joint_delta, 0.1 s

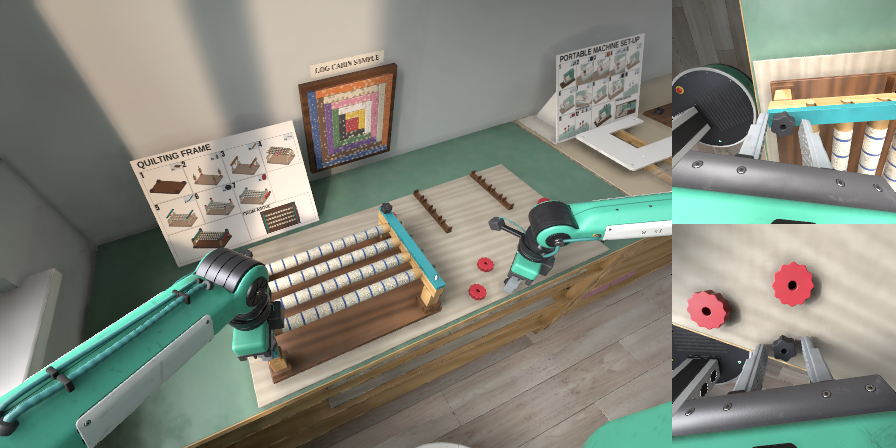R joints 64 98 -87 134 -104 71 -156, 329 -453 27, 0 0 -100, 23 -97 0, 42. L joints 116 25 -119 103 110 -69 124, 556 82 157, 0 0 -100, 83 -57 0, 37. Torso joints 581. Base. Camera 296 112 709, 52 -42 -75, -67 -74 -5

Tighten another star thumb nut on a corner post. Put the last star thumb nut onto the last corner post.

R498499498499496496501500 L498501499502497502502500 B500500500
